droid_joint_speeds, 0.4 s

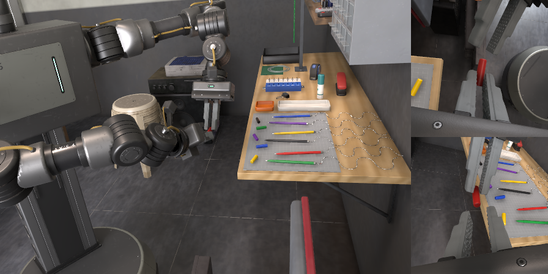R joints 71 -10 -78 67 -40 17 -157, 460 298 113, -27 89 -37, 75 43 50, 21. L joints 109 78 -103 129 -61 10 -95, 431 347 122, 25 -44 -86, -87 -50 0, 10. Torso joints 567. Camera 1111 -234 531, -69 57 -44, 67 74 -9

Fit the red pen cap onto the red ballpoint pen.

[0.00, 0.00, 0.00, 0.00, 0.00, 0.00, 0.00, 0.81, 0.01, 0.00, 0.01, 0.00, -0.01, 0.01, 0.01, 1.00, 0.000]
